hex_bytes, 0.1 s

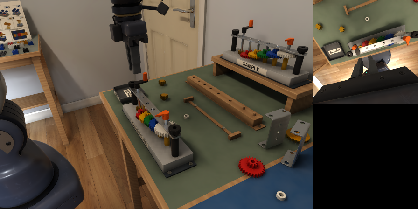R -72 214 549, 0 100 0, 42 0 -91, 18. Base. Camera 1215, -3 52 85, 100 6 0

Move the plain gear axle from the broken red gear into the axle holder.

81980F88B8008027F2D52800800800
